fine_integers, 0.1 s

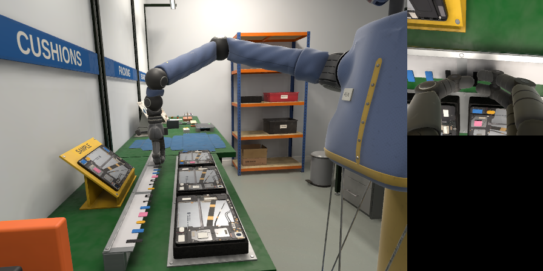R 815 -320 847, -2 0 -100, 1 -100 0, 3, tips 0 -13 158, 15 13 159, -15 12 160. Base. Camera 692 769 1163, -7 -98 -18, -100 7 -3
81502,-31966,84672,-31365,-95,376,338,0,-1331,15808,1517,1276,15929,-1517,1237,16038,0,0,0

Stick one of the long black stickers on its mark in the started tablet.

81465,-31896,85183,-31357,-108,414,125,0,-1231,15708,1517,1195,15970,-1517,1072,15974,3,-1,2
